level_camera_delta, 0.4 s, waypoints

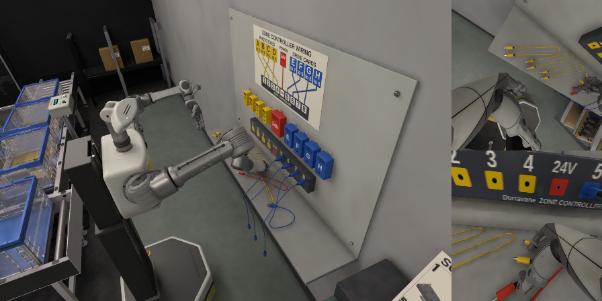R 78 1067 1195, -5 88 47, 99 0 11, 31, tips 14 18 124, 17 83 125, 7 47 80, -11 43 72. L -250 866 1448, 11 38 -92, -24 -89 -40, 104, tips 9 10 133, 25 -112 135, 6 -113 135, -11 -113 131. Base. Camera 1856, -6 60 80, 100 10 0

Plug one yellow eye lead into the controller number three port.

R500503500500500500492t501504498i500493498m500500500r500500499 L500500500i500500500m500500500 B500500500
